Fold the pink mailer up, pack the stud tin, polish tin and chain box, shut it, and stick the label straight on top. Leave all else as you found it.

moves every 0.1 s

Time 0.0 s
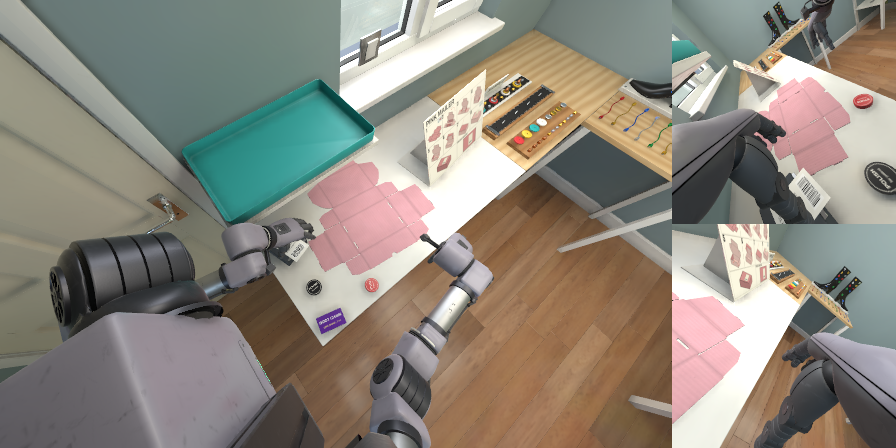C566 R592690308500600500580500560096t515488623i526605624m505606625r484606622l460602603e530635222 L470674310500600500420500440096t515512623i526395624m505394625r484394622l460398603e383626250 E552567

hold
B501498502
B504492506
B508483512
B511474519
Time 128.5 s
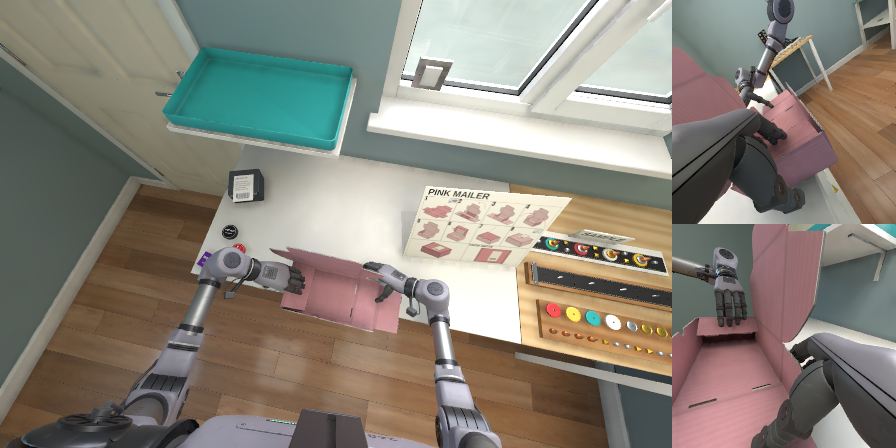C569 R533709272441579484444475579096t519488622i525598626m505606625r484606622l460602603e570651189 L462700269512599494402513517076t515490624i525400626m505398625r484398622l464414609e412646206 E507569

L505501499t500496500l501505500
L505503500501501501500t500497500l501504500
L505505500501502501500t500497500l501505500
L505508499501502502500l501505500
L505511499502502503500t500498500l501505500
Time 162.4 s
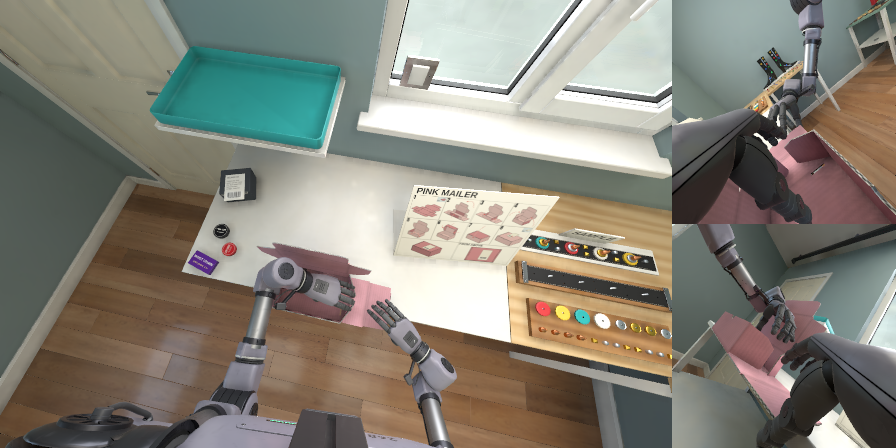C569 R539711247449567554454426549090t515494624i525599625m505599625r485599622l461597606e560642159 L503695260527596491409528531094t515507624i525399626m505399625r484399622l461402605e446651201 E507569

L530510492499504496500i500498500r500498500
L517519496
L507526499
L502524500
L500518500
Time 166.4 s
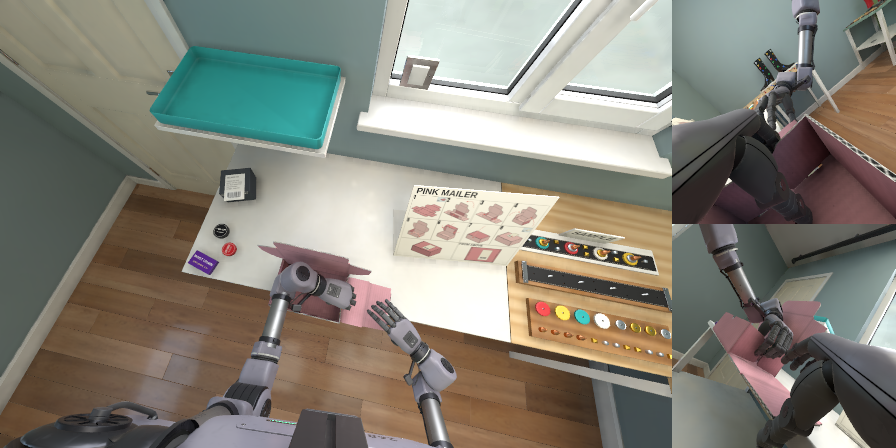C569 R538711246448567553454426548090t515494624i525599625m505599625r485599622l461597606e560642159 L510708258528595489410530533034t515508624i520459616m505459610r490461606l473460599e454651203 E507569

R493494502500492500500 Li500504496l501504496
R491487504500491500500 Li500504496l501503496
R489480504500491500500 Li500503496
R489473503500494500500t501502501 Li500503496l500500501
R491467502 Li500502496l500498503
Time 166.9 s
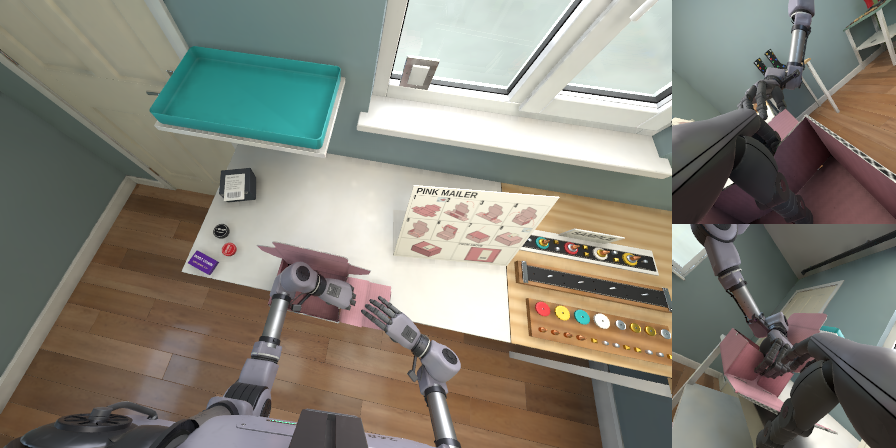C569 R533700248442567546447426541091t515493624i525599625m505599625r485599622l461597606e562641158 L510708258528595489410530533033t515509624i520463610m505460610r490461606l474462596e454651203 E507569

R490465502t501503501 Li500501498l499497504
R487465502 Li500499500l499496504
R483467504 Li500498503l499496503
R479470505 Li500498504l500499501
R475473505 Ll500502498
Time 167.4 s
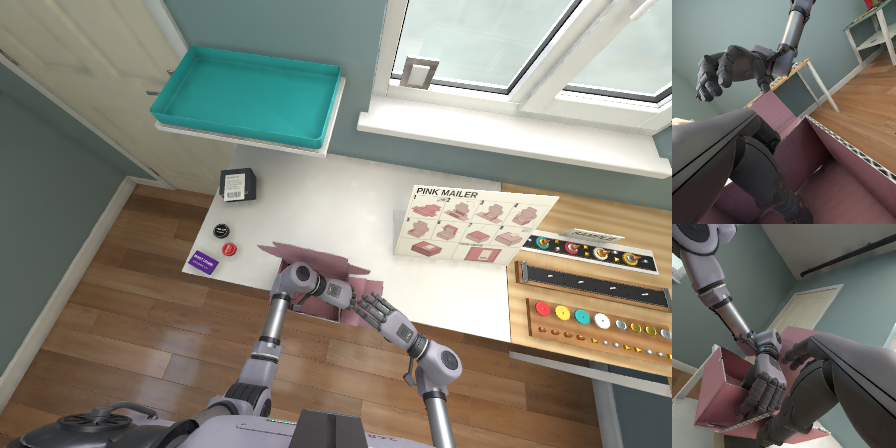C569 R524682250442567546447426541090t515495625i525599625m505599625r485599622l461597606e558637150 L510708259528595490410530533034t515509624i520461613m505460610r490461606l473458600e454651203 E507569

R473475505t500501500 Li500499502r500501500
R471479506 Li500501500
R469484507 Li500502498l500501499
R472489507 Li500503496
R478493505
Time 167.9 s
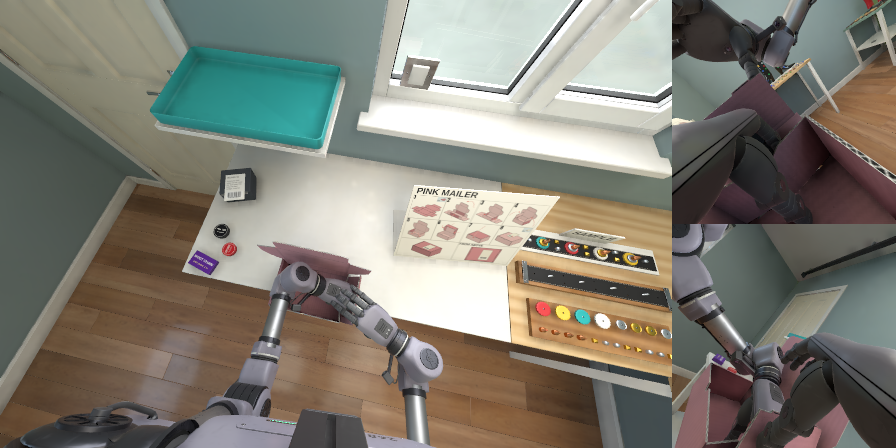C569 R509673253442567546447426542093t514491624i525599625m505599625r485599622l461597606e542636150 L510708259528595489411530533032t515509624i520462611m505460609r490462606l473460598e453651203 E507569

R488496502t501505501 Li500502496m500500501l500501499
R497499500t501506501 Li500501498l500502499
R513505497 Li500500499
R528511494t502505501 Li500499503m500500501l500502499
R534517492
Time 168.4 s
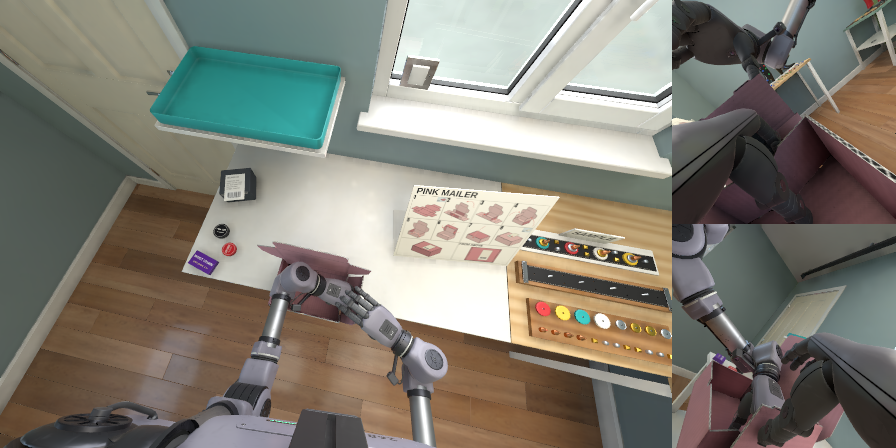C569 R515676252442567546447426541088t515497625i525599625m505599625r485599622l461597606e546636150 L510708259528595489410530533033t515509624i520462611m505460611r490462606l474462597e453651203 E507569

R533521492
R530523490
R526523486t500500501
R521522477t500499500
R516519472t500498500
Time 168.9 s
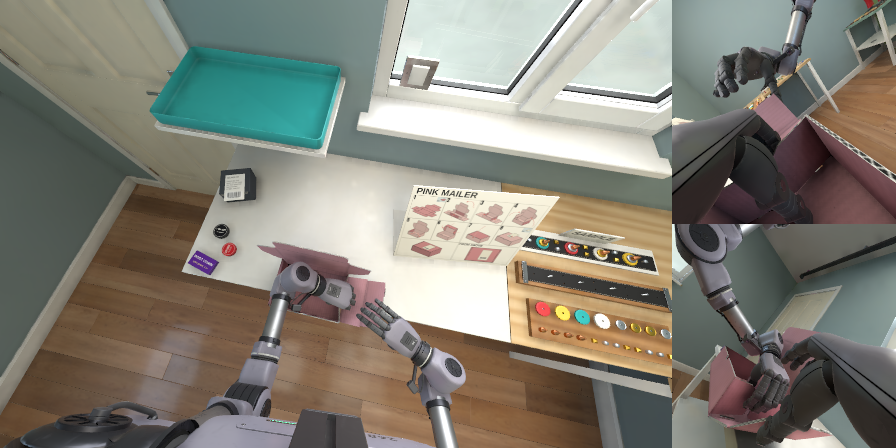C569 R529687243441567546447426541088t516497625i525599625m505599625r485599622l461597606e560635148 L510708259528595489410530533033t515509624i520462612m505460611r490462606l474462597e454651203 E507569

R509512479
R503504493
hold
hold
R505505491499496499500t500499500i500499500m500499500r500499500l500499500 L499499499t500498501i501481511m500486508r499486509l497486509
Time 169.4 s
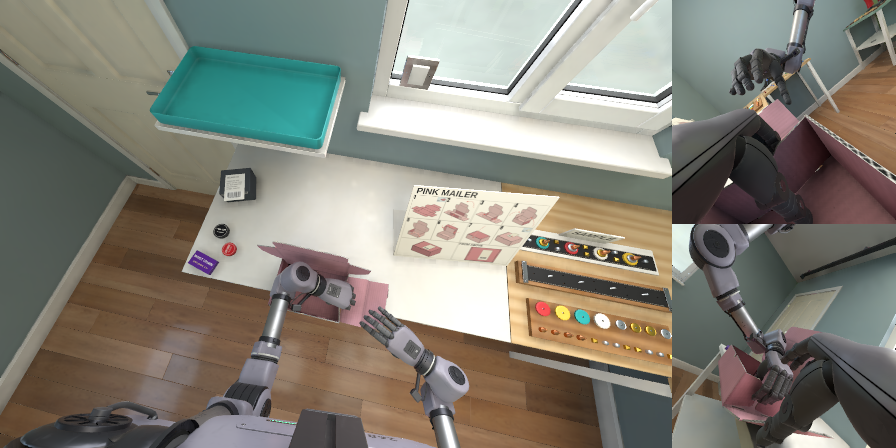C569 R531689239441567545447426541089t515495625i525599625m505599625r485599622l461597606e562633146 L510708258528595490410530533033t515509624i520461613m505460611r490462606l474462597e454651203 E507569

R513511480499493498500t500503499i500495500m500495500r500495500l501496502 L499494499t500494500i502475513m500465514r497463515l496478512
R525514474499489498500t500506500i499492500m500492500r501492500l501494503 L501482499499499497500t500491500r497466513
R533514473499485498500t500509499i499490500m500490500r501490500l501494503 L502472499499498497500t500489500m500480506
R543510479499483498500t499510500i499490500m500489500r501489500l502493502 L503467500499497496500t500490500
R549506486499482498500t499510500i499490500m500489500r501489500l502492501 L501466500499496497500t500490500
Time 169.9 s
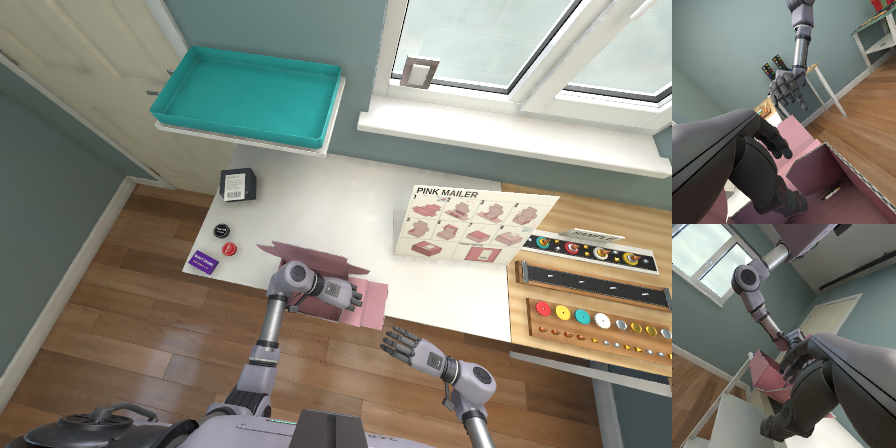C569 R548696226434570529436428527066t515505625i524586626m505586625r486586622l464586610e580631149 L511695258533594489411535529049t515495625i522437625m505426625r487426621l469440609e454651200 E507569

R551505490499482498500t500510500i499489500m500489500r501489500l502491500 L490472502500495501500t500489500
R549504491499482498500t500510500i499490500m500493500r501494500l501493499 L478479504501494506500t500489500
R540503492499485498500t500509500i500495500m500495500r500495500 L468488505502494511500
R529503495499489499500t500501500m500498500r500496500l501497499 L465495505502494513500t500494500i501489500l497485500
R515502497499493500500t501512498i499492499m500494499 L464497505502493514500
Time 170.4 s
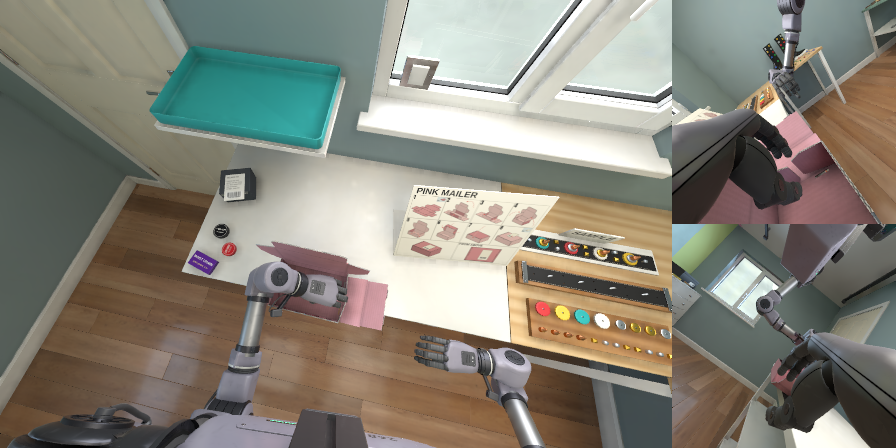C569 R569698221431572510429430510045t515516625i523576626m505576625r487576622l466576609e597631162 L496687261518598495404519519039t515482625i522431625m505426625r487426621l468432609e445651196 E507569

Rt500501500i500499500m500498500 L465497506503494514500
Rt500504500i500498500m500498500 L470498505503495512500
R500500500t500497500i500503500m500501500 L478499504502496509500
Rt500499500 L488500502
hold
